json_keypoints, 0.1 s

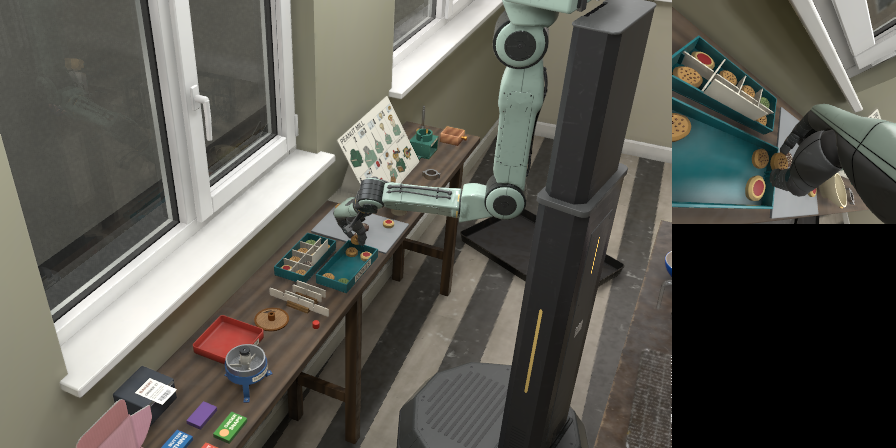R 486 57 66, -6 -30 -95, 98 -21 0, 16, tips 19 32 149, 20 80 150, 8 53 79, -13 51 70. Camera -584 1530 1321, 51 -66 -55, -79 -61 -1
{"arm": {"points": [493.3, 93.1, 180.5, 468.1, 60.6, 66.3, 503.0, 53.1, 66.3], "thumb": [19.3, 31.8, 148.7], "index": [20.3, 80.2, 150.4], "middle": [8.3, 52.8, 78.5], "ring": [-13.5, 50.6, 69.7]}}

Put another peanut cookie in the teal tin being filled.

{"arm": {"points": [491.1, 105.2, 180.4, 464.8, 77.1, 66.3, 483.1, 67.5, 66.3], "thumb": [20.1, 38.6, 147.5], "index": [21.1, 73.6, 149.1], "middle": [8.2, 52.9, 78.4], "ring": [-13.4, 50.7, 69.6]}}
